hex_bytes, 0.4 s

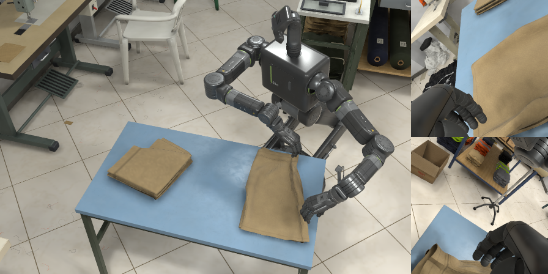R 361 1456 1415, 2 100 0, 93 -2 -36, 30, tips 15 24 125, 21 69 125, 4 69 126, -13 70 121, -28 71 109. L 408 1459 1067, 0 100 1, 100 0 0, 29, tips 15 -25 124, 21 -69 125, 4 -69 125, -12 -69 122, -28 -72 109. Base. Camera 1565, -1 70 72, 100 1 0

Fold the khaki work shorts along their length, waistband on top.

8178A09E07AB800630B1B8008008008008008008008008008008008008008008008186AE9B47F17FC8B6B18800800800800800800800800800800800800800800800800800800
